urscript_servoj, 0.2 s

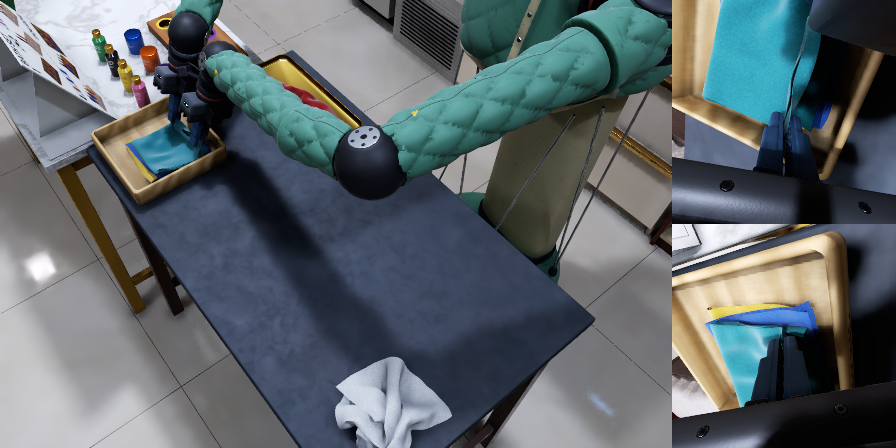R joints 69 67 -89 108 -119 53 133, 770 -404 54, 41 12 -90, -90 -9 -42, 3. L joints 81 -1 -103 84 55 -76 11, 757 -296 64, 42 -1 -91, -90 -12 -42, 4. Torso joints 726. Base. Camera 992 712 1104, -30 -50 -81, -86 51 0
servoj([1.2007, 1.1687, -1.5535, 1.8909, -2.0736, 0.9268, 2.3252]) # right
rq_move(249) # right
servoj([1.4059, -0.0201, -1.7916, 1.4723, 0.9632, -1.3272, 0.1857]) # left
rq_move(245) # left
set_torso([0.726])
set_base([0.000, 0.000, 0.0000])

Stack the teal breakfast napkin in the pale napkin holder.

servoj([1.2063, 1.1783, -1.5503, 1.9034, -2.0590, 0.9391, 2.3154]) # right
rq_move(202) # right
servoj([1.4100, -0.0167, -1.7841, 1.4853, 0.9728, -1.3371, 0.1870]) # left
rq_move(209) # left
set_base([0.000, 0.000, 0.0005])
